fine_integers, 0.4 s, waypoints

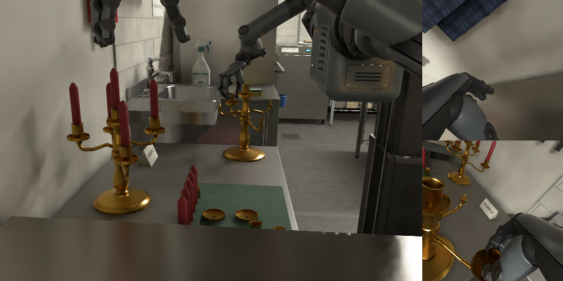R 360 -454 1005, -7 13 -99, 88 48 0, 20, tips 16 29 124, 25 64 125, 6 67 124, -14 42 56. L 460 490 1262, 0 0 -100, -82 -58 0, 96, tips 17 13 122, 29 -106 123, 6 -107 125, -18 -107 121. Base. Camera 322 1035 1280, 8 -95 -30, -100 -8 1
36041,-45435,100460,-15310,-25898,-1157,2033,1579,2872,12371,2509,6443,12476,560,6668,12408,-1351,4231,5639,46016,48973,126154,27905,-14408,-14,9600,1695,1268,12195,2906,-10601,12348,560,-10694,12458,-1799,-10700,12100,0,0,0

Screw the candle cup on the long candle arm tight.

36191,-45529,100452,-19482,-23113,-1455,550,1853,4420,11934,2410,5625,12278,560,6002,12183,-1338,4235,5630,46083,48946,126142,27905,-14409,-18,9600,1696,1264,12197,2906,-10598,12349,560,-10690,12459,-1799,-10701,12100,-2,-4,-5
